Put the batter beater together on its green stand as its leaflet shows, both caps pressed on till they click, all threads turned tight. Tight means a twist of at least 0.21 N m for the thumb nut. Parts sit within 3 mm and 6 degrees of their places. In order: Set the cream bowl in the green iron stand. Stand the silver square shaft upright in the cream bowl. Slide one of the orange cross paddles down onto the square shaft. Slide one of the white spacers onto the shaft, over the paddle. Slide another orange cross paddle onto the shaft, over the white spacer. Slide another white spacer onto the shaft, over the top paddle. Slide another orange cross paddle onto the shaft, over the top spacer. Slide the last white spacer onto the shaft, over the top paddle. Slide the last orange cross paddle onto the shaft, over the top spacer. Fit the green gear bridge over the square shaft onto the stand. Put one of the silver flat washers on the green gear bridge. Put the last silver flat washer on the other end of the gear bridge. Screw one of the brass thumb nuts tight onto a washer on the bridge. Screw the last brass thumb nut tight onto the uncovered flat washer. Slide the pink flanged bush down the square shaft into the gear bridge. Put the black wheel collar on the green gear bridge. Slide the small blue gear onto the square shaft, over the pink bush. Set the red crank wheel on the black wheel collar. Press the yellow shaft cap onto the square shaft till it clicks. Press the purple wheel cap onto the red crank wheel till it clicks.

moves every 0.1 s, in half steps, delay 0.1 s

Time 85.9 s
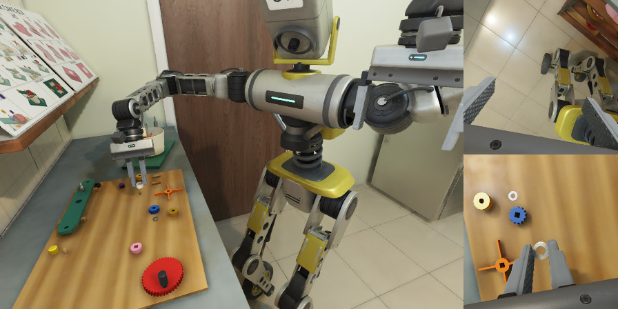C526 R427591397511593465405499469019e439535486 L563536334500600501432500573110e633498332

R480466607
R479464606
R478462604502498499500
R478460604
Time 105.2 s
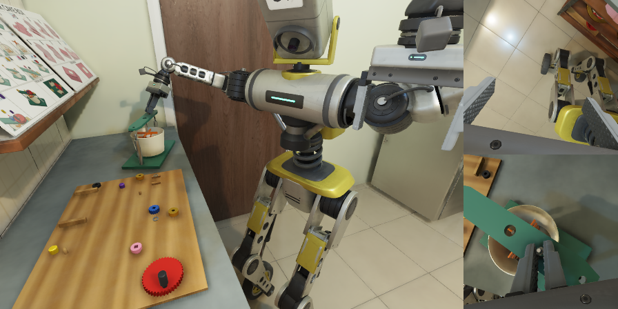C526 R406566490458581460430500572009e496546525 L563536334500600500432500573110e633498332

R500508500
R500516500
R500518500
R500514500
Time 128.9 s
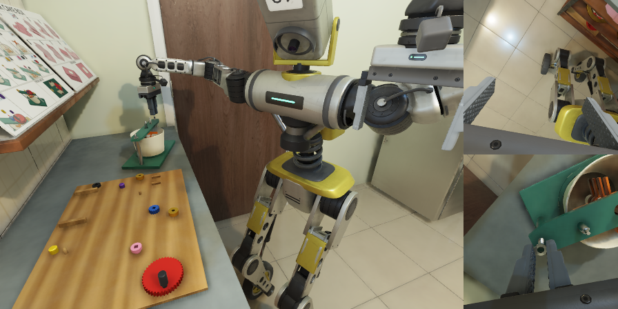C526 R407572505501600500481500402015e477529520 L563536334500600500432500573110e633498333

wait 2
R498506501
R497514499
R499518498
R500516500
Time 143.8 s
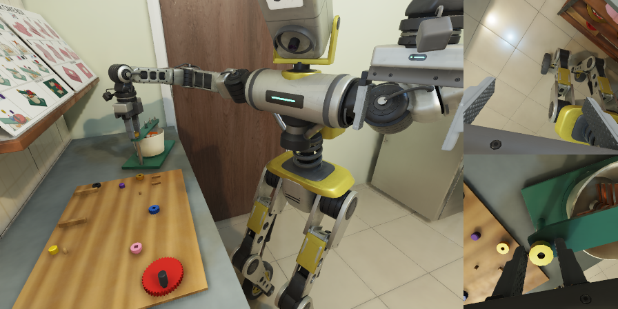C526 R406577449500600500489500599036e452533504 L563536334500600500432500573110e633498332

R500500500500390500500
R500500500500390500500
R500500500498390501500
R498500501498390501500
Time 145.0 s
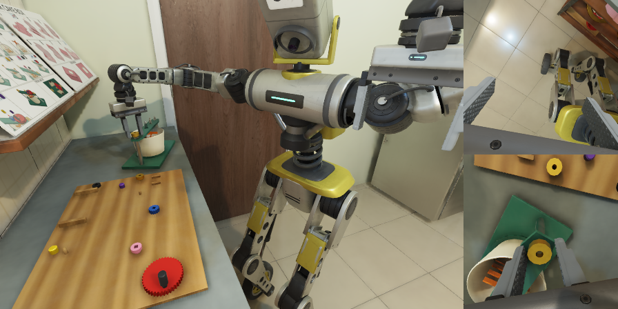C526 R406577449500600499442500418036e452533504 L563536334500600500432500573110e633498332

R500500500500390500500
R500500500500398500500
R500498500500436500500
R500500500500476500500
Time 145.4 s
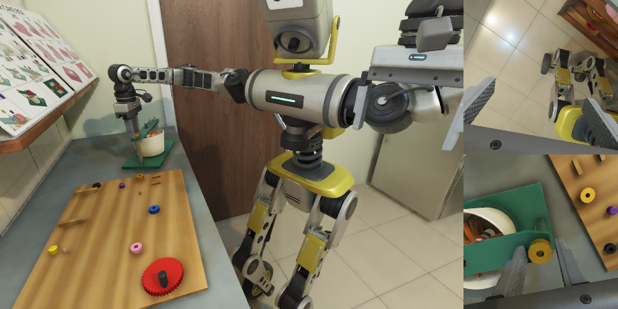C526 R406576449501600500513500401036e452533504 L563536334500600500432500573110e633498332

hold
hold
R500500500500500500464
hold
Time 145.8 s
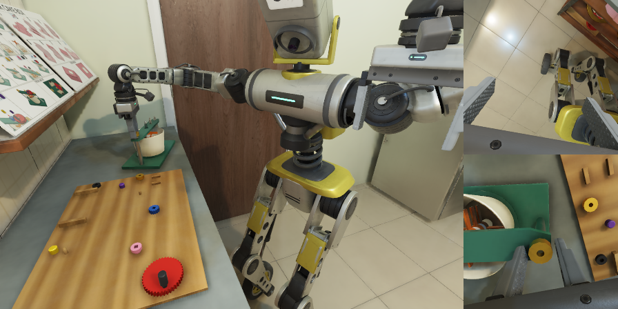C526 R406577449501600500517499402035e452533504 L563536334500600500432500573110e633498332

hold
hold
R500500500500508500500
R500500500500546500500
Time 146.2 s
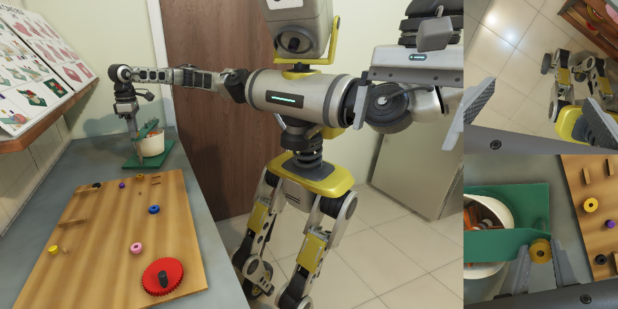C526 R406577449501600500512500401025e452533504 L563536334500600500432500573110e633498332

R500500500500586500500
R500500500500604500500
R500500500500608500500
R500500500502610499500
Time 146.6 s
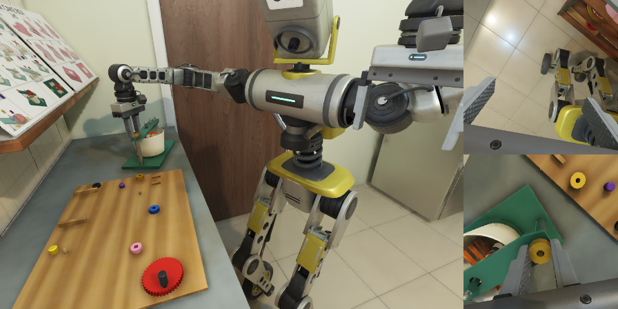C526 R406577449500600499448500414025e452533504 L563536334500600500432500573110e633498332

R499500498502610499500
R499500498500608500500
R499500498500608500500
R499500498500610500500
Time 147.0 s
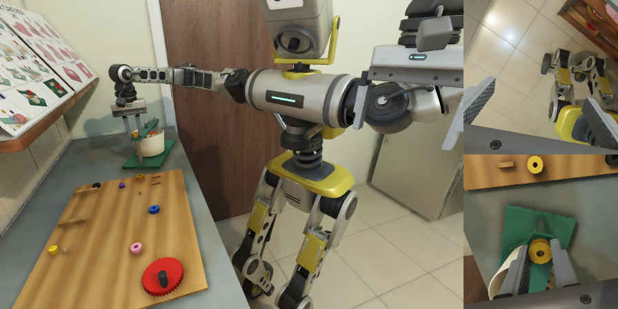C526 R406577449500600500403500478025e452532504 L563536334500600500432500573110e633498332

R498500496499610498500
R497500497499610498500
R497500497500610500500
R497500497500610500500
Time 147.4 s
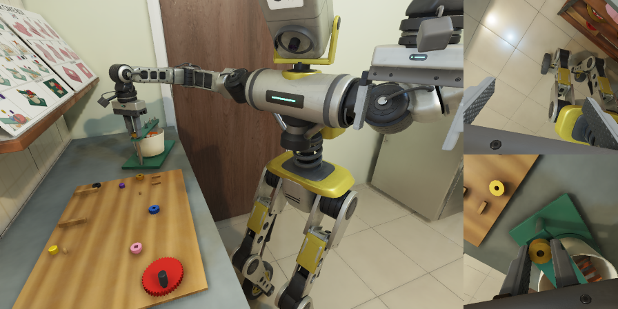C526 R407577449500600500417500555025e452532504 L563536334500600500432500573110e633498332

R497500497500610500500
R495500498500610500500
R495500498500610500500
R495500498500610500500
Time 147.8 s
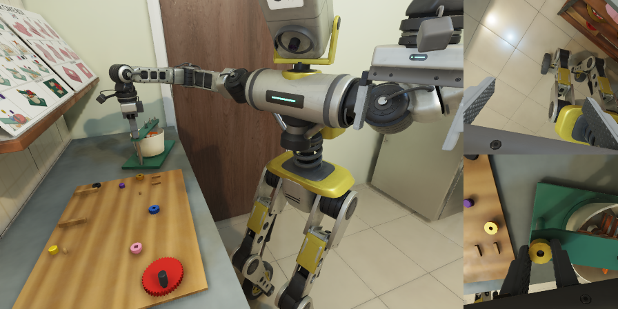C526 R407577449500600500482500598025e452532504 L563536334500600500432500573110e633498332

R495500498500610500500
R496500500500610500500
R494500501500610500500
R494500501500608500500
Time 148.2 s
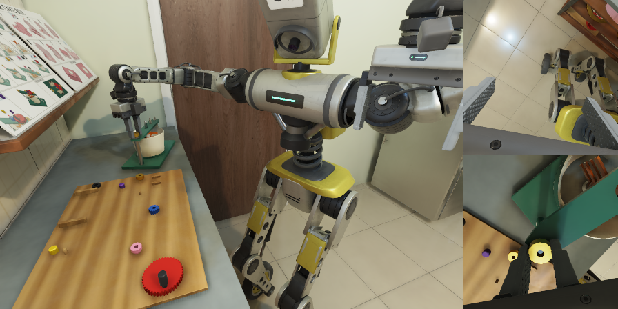C526 R407577449500600500558500581025e452533504 L563536334500600500432500573110e633498332

R494500501500610500500
R496500502500610500500
R496500502500610500500
R496500502500610500500
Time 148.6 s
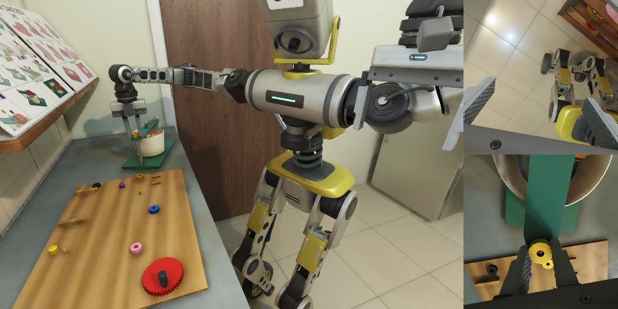C526 R406577449500600500599500514025e452532504 L563536334500600500432500573110e633498332

R496500502500602500500
R496500502499566498500
R497500503500526500511
hold
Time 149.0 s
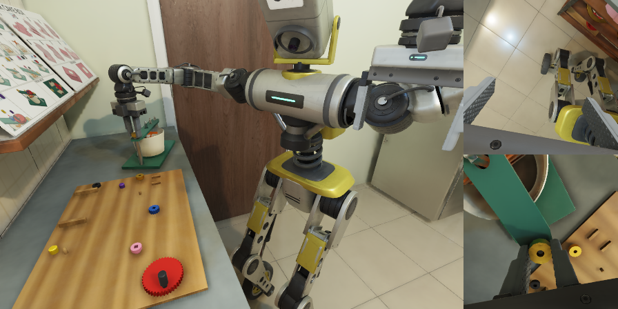C526 R406577449500600500594500465036e452532504 L563536334500600500432500573110e633498332

R500500500
R501500497499498498500
R499500498499492498500
R500500500500454500500
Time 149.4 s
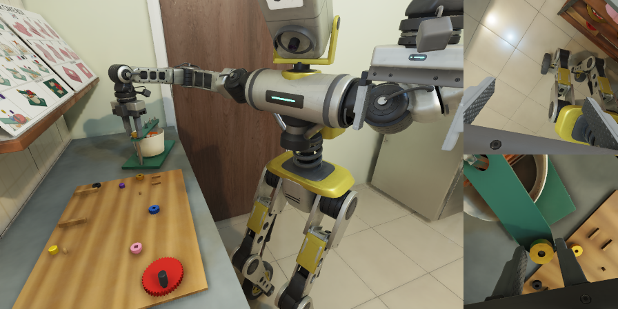C526 R406577449501600499595499467036e452533504 L563536334500600500432500573110e633498332

R501500502500414500500
R501500502500396500500
R500500500500392500500
R500500500500390500500
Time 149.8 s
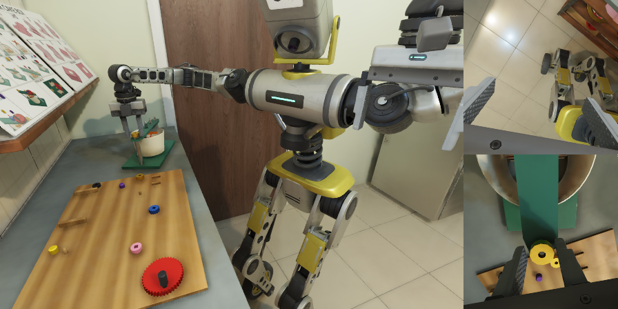C526 R406577449501600500593500536036e452533504 L563536334500600500432500573110e633498332

R500500500500390500500
R500500500498390501500
R500500500498390501500
R500500500500392500500
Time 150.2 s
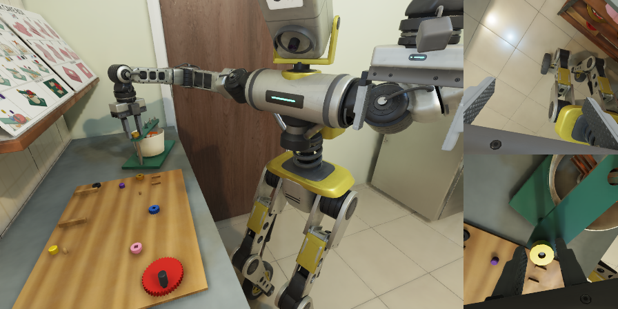C526 R406577449501600499538500592036e452533504 L563536334500600500432500573110e633498332

R500500500500392500500
R500500500498390501500
R500500500498390501500
R500500500499390503500
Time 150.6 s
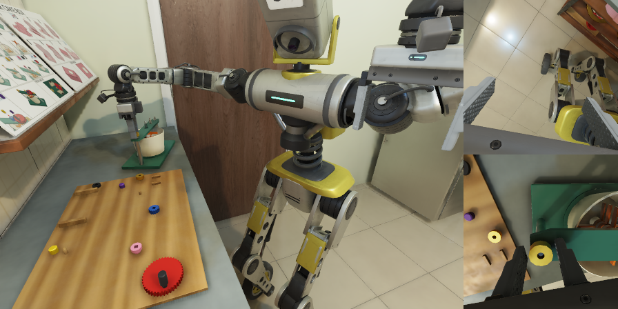C526 R406577449501600499451501587036e452533504 L563536334500600500432500573110e633498332

R500500500500390500500
R500500500500392500500
R500502500500392500500
R500500500498390501500
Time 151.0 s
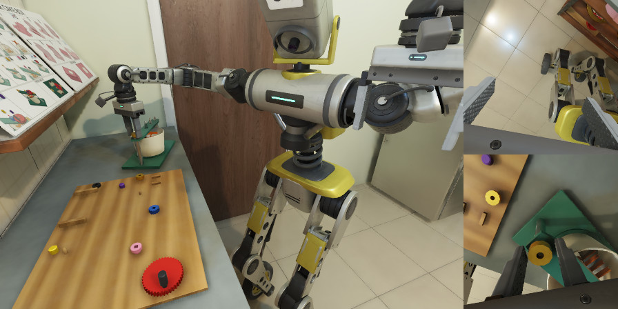C526 R406577449501600500406501535036e452533504 L563536334500600500432500573110e633498332

R500500500498390501500
R500500500500390500500
R500500500500390500500
R500500500500392500500
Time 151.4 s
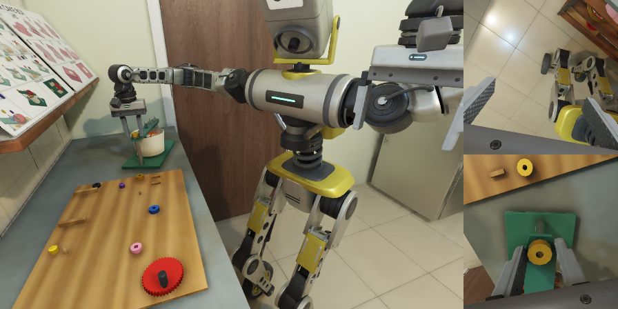C526 R406577449501600500410501456036e452533504 L563536334500600500432500573110e633498332

R500500500498392501500
R500500500498390501500
R500500500500390500500
R500500500500390500500
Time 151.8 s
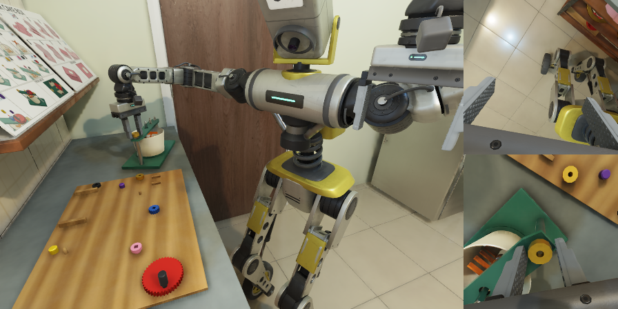C526 R406577449501600500469500405036e452532504 L563536334500600500432500573110e633498332

R500500500500398500500
R500500500500436500500
R500500500500476500500
hold
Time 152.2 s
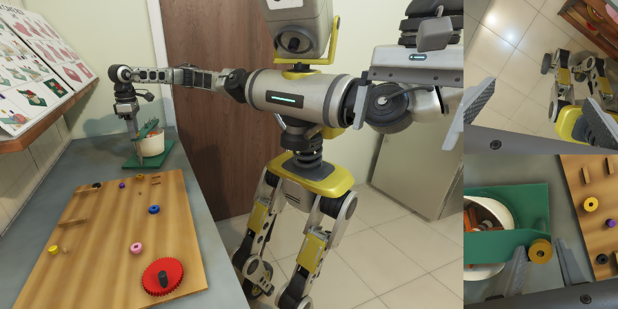C526 R406577449501600500518500402036e452533504 L563536334500600500432500573110e633498332

hold
R500500500500500500464
hold
hold
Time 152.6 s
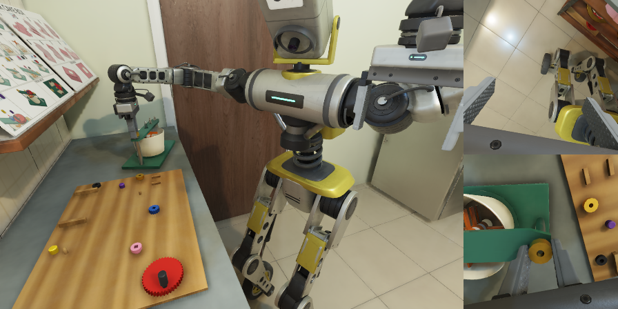C526 R406577449501600500518500402027e452533504 L563536334500600500432500573110e633498332

hold
R500500500500508500500
R500500500500546500500
R500500500500586500500
R500500500500604500500
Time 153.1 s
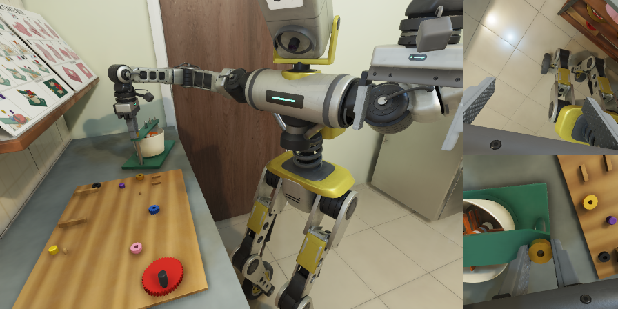C526 R406577449501600500495500400027e452532504 L563536334500600500432500573110e633498332

R500500500500608500500
R500500500500610500500
R499500498502610499500
R499500498502610499500
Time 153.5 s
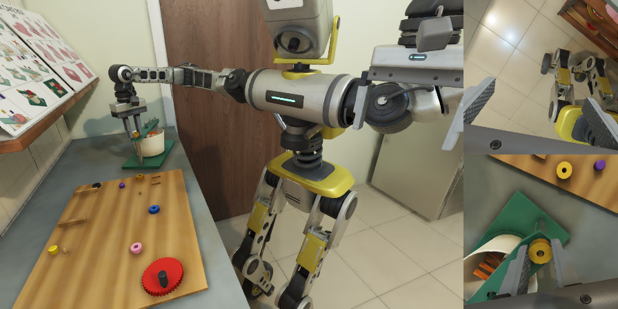C526 R406577449500600500419500441027e452532504 L563536334500600500432500573110e633498332

R499500498500610500500
R499500498500610500500
R498500496500610500500
R497500497500610500500
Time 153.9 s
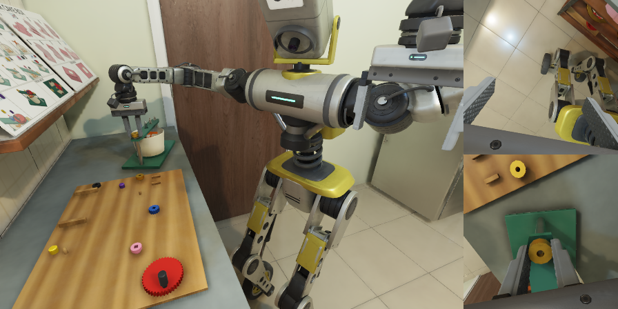C526 R406577449500600500400500508027e452532504 L563536334500600500432500573110e633498332

R497500497500608500500
R497500497500608500500
R497500497500610500500
R495500498500610500500
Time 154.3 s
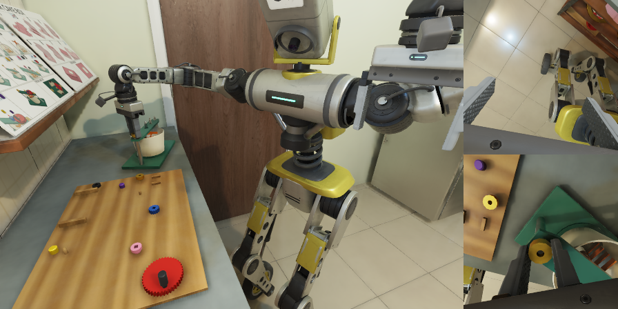C526 R407577449501600500436501577027e452532504 L563536334500600500432500573110e633498332

R495500498501610502500
R495500498501610502500
R495500498501610502500
R494500501501610502500
